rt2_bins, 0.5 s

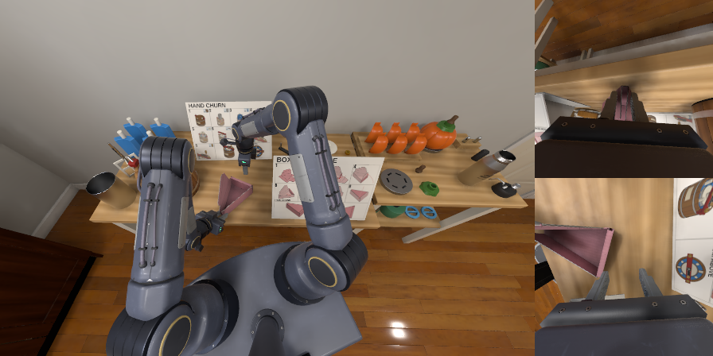R 548 -99 121, 3 5 -100, 93 -38 1, 54. L 397 64 27, 51 -49 -71, 69 73 0, 23. Base. Camera 40 -24 781, 52 -18 -83, -33 -94 0

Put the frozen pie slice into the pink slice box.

0 144 87 137 139 124 198 116 128 128 128 128 128 128 203 128 128 128
